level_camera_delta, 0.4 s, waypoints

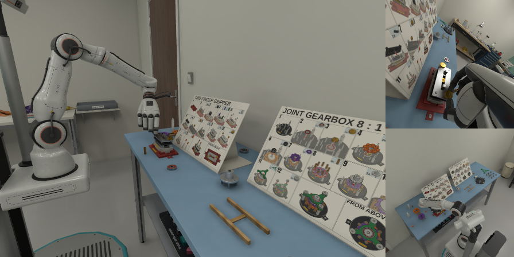R -203 316 1029, -2 100 -4, 19 -4 -98, 6, tips 20 45 155, 28 83 157, 9 63 99, -14 58 88, -31 58 79. Base. Camera 387, 0 26 96, 100 1 0

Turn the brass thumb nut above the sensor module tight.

R501500500500500500509t503494500i498506499m500500500r500500500l501500500 B500500500
